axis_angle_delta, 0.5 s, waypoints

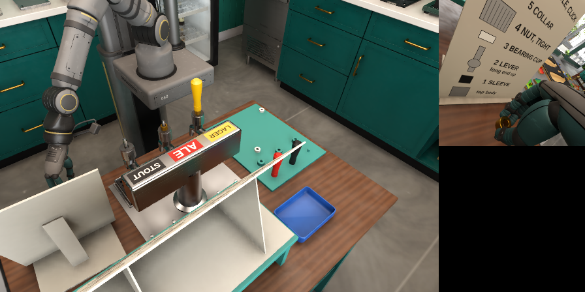R 357 -449 125, 0 1 -100, 61 -80 0, 12, tips 13 24 105, 20 49 106, 6 49 105. Base. Camera 968 -458 747, -54 46 -71, 63 77 2

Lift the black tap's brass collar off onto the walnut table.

position: -0.6 -1.4 -10.3; rotation: -0.03 0.02 -1.00 7.5; gripper: 0.0; thumb: 0.3 1.0 -0.2; index: -0.1 -0.7 -0.2; middle: -0.1 -0.3 -0.2
base: 0.0 0.0 0.0
